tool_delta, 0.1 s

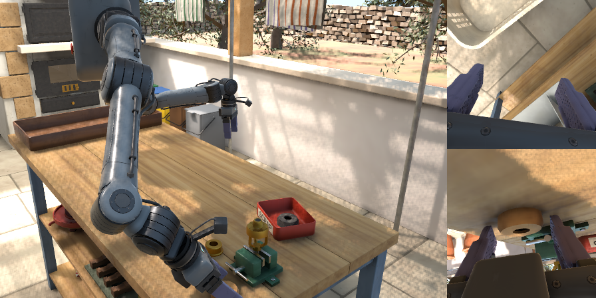R 9 548 663, 60 77 23, -36 0 93, 73. L 38 591 1750, 8 100 -4, -30 -1 -95, 94. Camera 1370, 0 36 93, 100 -1 0

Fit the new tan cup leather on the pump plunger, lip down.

R500500500500500500460 L500500500
